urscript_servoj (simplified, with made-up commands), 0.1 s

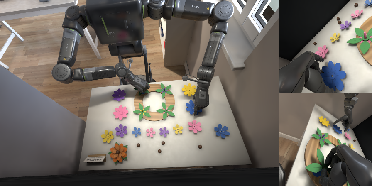R joints 72 17 -106 113 -142 49 -136, 298 96 54, 0 0 -100, 36 93 0, 7, tips 18 30 106, 19 61 108, 7 43 69, -10 41 62, -22 39 56. L joints 72 76 -103 98 61 -25 29, 449 414 43, -1 0 -100, -98 19 1, 66, tips 17 7 124, 15 -105 124, 6 -44 74, -10 -40 66, -22 -39 60. Torso joints 312. Base. Camera 786 154 868, -49 -8 -87, 4 99 -12
right: servoj([1.2520, 0.2959, -1.8501, 1.9758, -2.4777, 0.8580, -2.3692])
right: rq_move(236)
right: set_thumb([0.018, 0.030, 0.106])
right: set_index([0.019, 0.061, 0.108])
right: set_middle([0.007, 0.043, 0.069])
right: set_ring([-0.010, 0.041, 0.062])
right: set_little([-0.022, 0.039, 0.056])
left: servoj([1.2611, 1.3341, -1.7919, 1.7100, 1.0608, -0.4413, 0.4975])
left: rq_move(79)
left: set_thumb([0.017, 0.007, 0.124])
left: set_index([0.015, -0.105, 0.124])
left: set_middle([0.006, -0.044, 0.074])
left: set_ring([-0.010, -0.040, 0.066])
left: set_little([-0.022, -0.039, 0.060])
set_torso([0.312])
set_base([0.000, 0.000, 0.0000])

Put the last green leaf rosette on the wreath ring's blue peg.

right: rq_move(241)
right: set_thumb([0.018, 0.031, 0.106])
right: set_index([0.018, 0.059, 0.107])
right: set_little([-0.021, 0.039, 0.056])
left: rq_move(68)
left: set_thumb([0.014, 0.012, 0.123])
left: set_index([0.015, -0.106, 0.124])
left: set_little([-0.021, -0.039, 0.060])
set_base([0.000, 0.000, 0.0001])
